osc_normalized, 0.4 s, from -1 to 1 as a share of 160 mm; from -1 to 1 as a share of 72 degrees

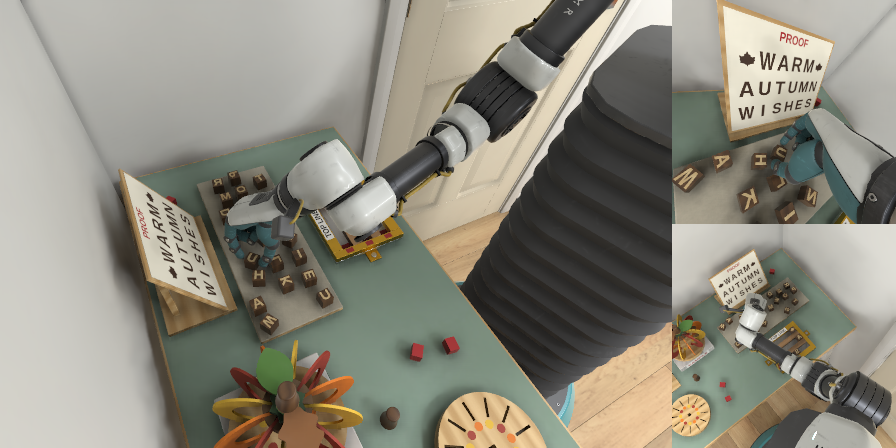R 497 -417 37, 16 7 -98, 40 -92 0, 15, tips 15 26 124, 15 68 125, 7 44 74, -10 40 66, -21 39 60. Base. Camera 707 -90 597, -50 -38 -78, -68 73 8

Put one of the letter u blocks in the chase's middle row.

[0.000, 0.000, -0.007, 0.000, 0.000, 0.000, 0.88, 0.001, 0.048, 0.000, 0.004, -0.041, 0.001, 0.000, 0.000, 0.000, 0.000, 0.000, 0.000, 0.000, 0.000, 0.000, 0.000, 0.000, 0.000]
